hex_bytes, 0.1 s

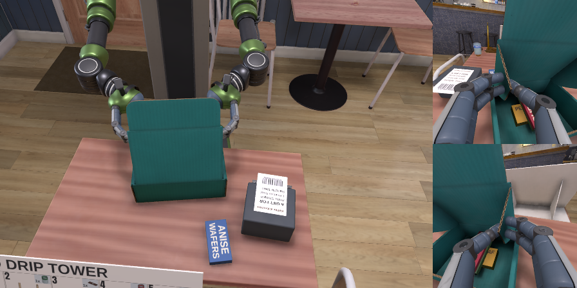R -186 582 541, 33 23 -91, -94 1 -34, 0, tips 0 -10 144, 12 8 146, -12 6 144. L 15 581 558, -16 23 -96, -99 -1 17, 0, tips 0 9 144, 12 -10 145, -12 -6 144. Base. Camera 742, 2 74 67, 100 -2 0

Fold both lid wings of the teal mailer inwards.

7648017C3803893801FFF8008008008007F27F48008008007658037C37FF89880CFFF800800800800800800800800800800800800
